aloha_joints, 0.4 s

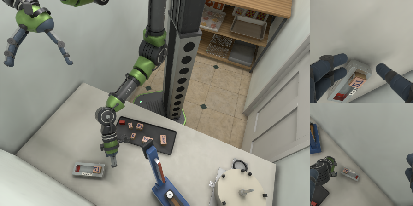R joints -45 50 71 54 -111 34, 471 391 543, 6 81 -58, 94 15 31, 126, tips 0 -75 146, 12 74 147, -12 74 147. L joints 42 -1 80 -48 -51 -94, 375 573 83, 18 20 -96, -21 96 16, 42, tips 0 30 146, 12 -29 146, -12 -29 146. Torso joints 825. Base. Camera 231 835 896, -12 -54 -83, -98 21 1
[0.729, -0.024, 1.398, -0.833, -0.884, -1.635, 0.33, 0.000, 0.030, 0.146, 0.012, -0.029, 0.146, -0.012, -0.029, 0.146, -0.785, 0.864, 1.247, 0.948, -1.932, 0.587, 1.00, 0.000, -0.075, 0.146, 0.012, 0.074, 0.147, -0.012, 0.074, 0.147, 0.825, 0.000, 0.000, 0.000]

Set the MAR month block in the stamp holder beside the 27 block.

[0.840, -0.240, 1.627, -0.840, -1.233, -1.221, 0.33, 0.000, 0.030, 0.145, 0.012, -0.029, 0.146, -0.012, -0.029, 0.146, -0.785, 0.867, 1.242, 0.947, -1.930, 0.585, 1.00, 0.000, -0.075, 0.146, 0.012, 0.074, 0.147, -0.012, 0.074, 0.147, 0.825, 0.000, 0.000, 0.000]
